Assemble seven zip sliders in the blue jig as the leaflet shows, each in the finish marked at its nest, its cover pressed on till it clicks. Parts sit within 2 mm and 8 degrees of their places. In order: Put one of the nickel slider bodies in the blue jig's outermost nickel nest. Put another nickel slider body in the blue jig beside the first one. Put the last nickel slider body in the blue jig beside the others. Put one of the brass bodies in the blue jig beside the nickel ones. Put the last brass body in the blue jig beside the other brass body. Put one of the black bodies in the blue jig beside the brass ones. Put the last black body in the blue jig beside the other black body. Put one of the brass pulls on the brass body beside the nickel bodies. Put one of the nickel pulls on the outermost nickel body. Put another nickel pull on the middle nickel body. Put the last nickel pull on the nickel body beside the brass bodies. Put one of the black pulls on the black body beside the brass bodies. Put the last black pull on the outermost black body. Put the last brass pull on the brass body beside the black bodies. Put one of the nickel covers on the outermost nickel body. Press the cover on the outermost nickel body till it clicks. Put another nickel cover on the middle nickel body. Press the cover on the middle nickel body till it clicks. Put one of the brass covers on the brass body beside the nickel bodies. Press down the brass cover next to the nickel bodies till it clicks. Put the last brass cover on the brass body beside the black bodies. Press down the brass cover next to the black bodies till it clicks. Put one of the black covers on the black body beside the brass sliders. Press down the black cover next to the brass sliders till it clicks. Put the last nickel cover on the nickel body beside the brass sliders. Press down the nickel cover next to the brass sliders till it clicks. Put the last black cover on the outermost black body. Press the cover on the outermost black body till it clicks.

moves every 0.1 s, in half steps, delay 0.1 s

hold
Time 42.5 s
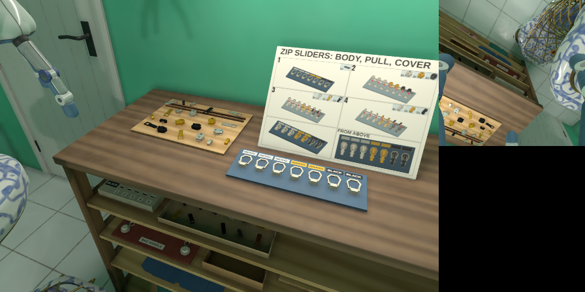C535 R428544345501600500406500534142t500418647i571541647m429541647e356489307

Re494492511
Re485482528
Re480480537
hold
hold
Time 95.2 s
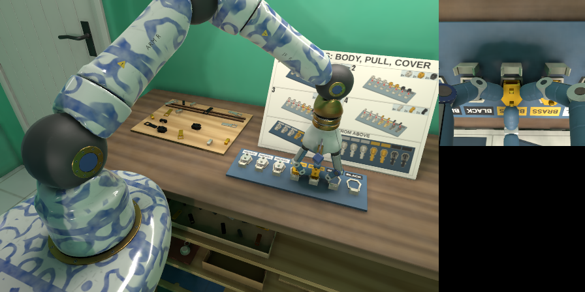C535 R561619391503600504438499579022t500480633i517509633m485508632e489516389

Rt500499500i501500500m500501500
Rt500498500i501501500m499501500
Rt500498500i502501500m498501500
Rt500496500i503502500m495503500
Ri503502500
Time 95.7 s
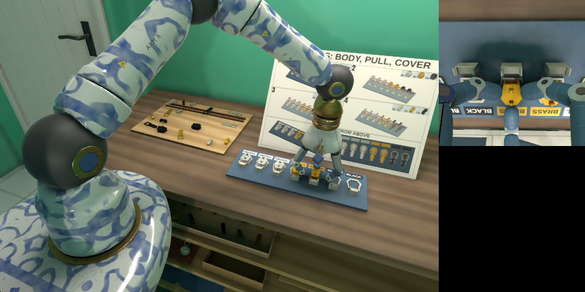C535 R561620391503600504438499579025t500478633i518510633m483509632e489516389

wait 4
Rm499501501
hold
hold
hold
R500488500
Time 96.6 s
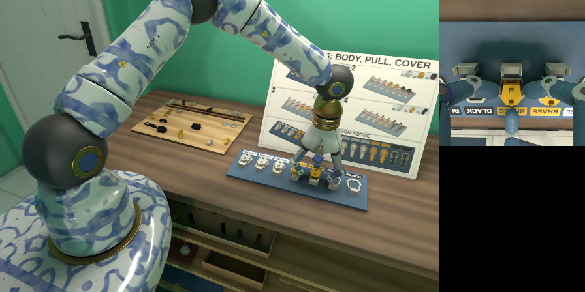C535 R561620391503600504438499579033t500475633i521512633m479512633e489516389

R497474501
R480464508500494500500
R461464521500488500500
R437472534500478500500e446464505
R417484544499468502500e435462506
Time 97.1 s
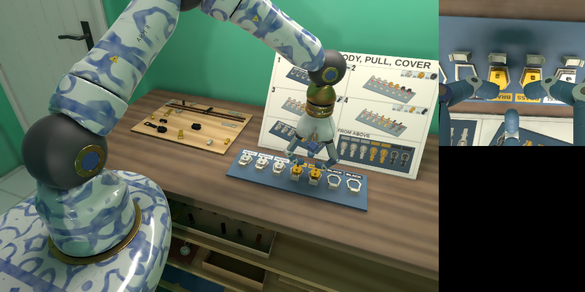C535 R555612394503600505433499574033t500475633i521512633m479512633e484510388

R409494547497464501500e435464502
R406498548498464499500e436468498
R406500548499464502500e439470497
R408500549499464502500e444474497
R409500547497466501500e444478495
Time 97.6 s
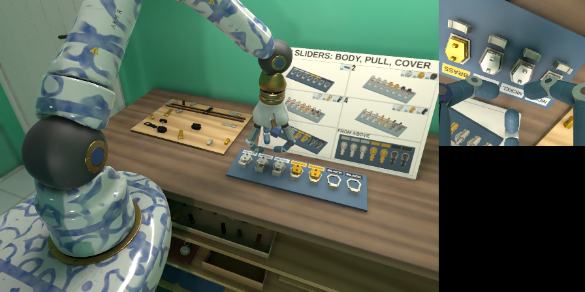C535 R527611408502600505410500544033t500475633i521512633m479512633e463499388

R408500549497466501500e446480492
R408500549500464500500e449484491
R408500549500464500500e451486492
R408500549499464502500e454488494
R409500547497464501500e457492497
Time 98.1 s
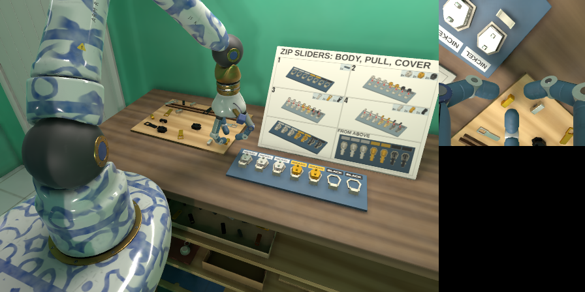C535 R503611421502600504401501515033t500475633i521512633m479512633e450495387

R408500549497464501500e458494495
R408500549499464502500e460498496
R409500550500466500500e459500498
R408500549500466500500e460502501
R408500549497464501500e463506502
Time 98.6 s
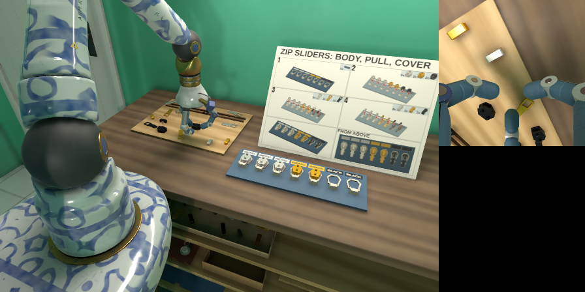C535 R474611435501600503403502478033t500475633i521512633m479512633e436494386

R410500548497464501500e467510504
R417502544499466502500e468510507
R425504540499466502500
R441506531500470500500
R458506522500478500500
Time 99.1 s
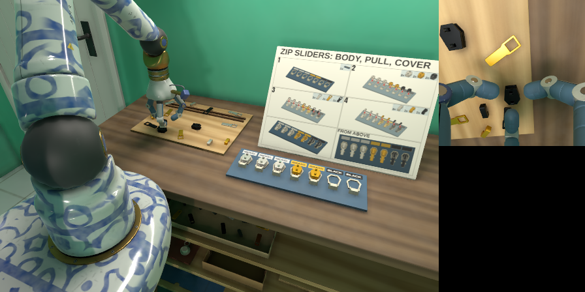C535 R454611446500600501414501449033t500475633i521512633m479512633e429496388

R480502510499488502500
hold
R500500500502500501500
R500500500
hold
